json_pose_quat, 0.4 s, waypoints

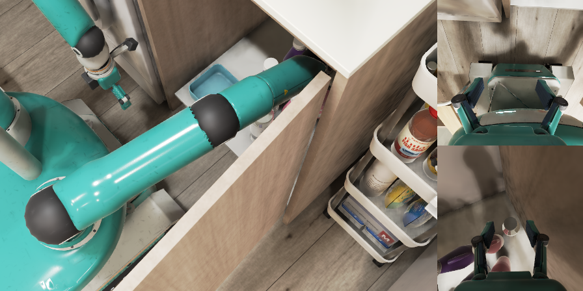R 789 -357 369, 62 -24 -75, -37 -93 0, 62. L 328 62 337, 0 0 -100, 0 -100 0, 96. Camera 158 -579 1432, 23 30 -93, 74 -68 -4
{"right": {"position": [0.789, -0.357, 0.369], "rotation": [0.065, 0.918, -0.176, 0.350], "gripper": 0.062}, "left": {"position": [0.328, 0.062, 0.337], "rotation": [0.001, 1.000, 0.000, 0.000], "gripper": 0.096}}

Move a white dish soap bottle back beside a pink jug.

{"right": {"position": [0.791, -0.359, 0.368], "rotation": [0.066, 0.917, -0.176, 0.352]}}
